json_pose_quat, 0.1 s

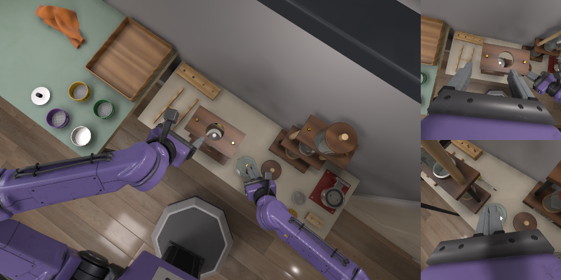R 509 -38 924, 51 44 -73, 65 -76 0, 5. L 496 194 1168, 55 -8 -83, -13 -99 0, 78. Base. Camera 428 89 1794, 13 6 -99, 45 -89 0
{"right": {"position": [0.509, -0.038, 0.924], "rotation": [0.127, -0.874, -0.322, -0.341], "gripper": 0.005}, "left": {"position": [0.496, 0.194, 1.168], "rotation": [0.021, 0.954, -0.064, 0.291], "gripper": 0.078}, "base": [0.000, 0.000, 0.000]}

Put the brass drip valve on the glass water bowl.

{"right": {"position": [0.522, -0.027, 0.914], "rotation": [0.127, -0.873, -0.322, -0.343], "gripper": 0.000}}
